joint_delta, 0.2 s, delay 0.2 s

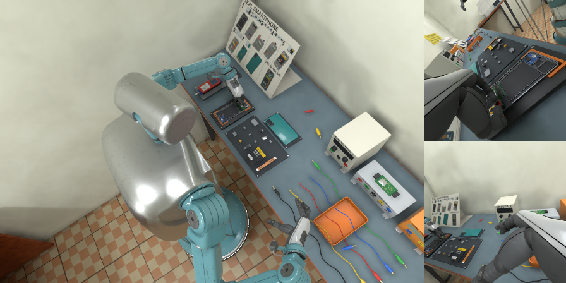R joints -29 29 56 132 105 -82 15, 268 -325 226, 0 82 -57, 100 0 0, 96, tips 15 -12 123, 21 106 124, 4 106 125. L joints 35 42 -32 79 89 -78 -80, 455 260 14, 1 -7 -100, -1 100 -7, 4, tips 18 -33 106, 18 -59 108, 7 -44 64. Torso joints 330. Base. Camera 98 -472 1224, 10 46 -88, 84 -52 -17

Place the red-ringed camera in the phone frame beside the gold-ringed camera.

Rt500500500 L499498499496500501497502t500502500i500499500m500500500 B500500500
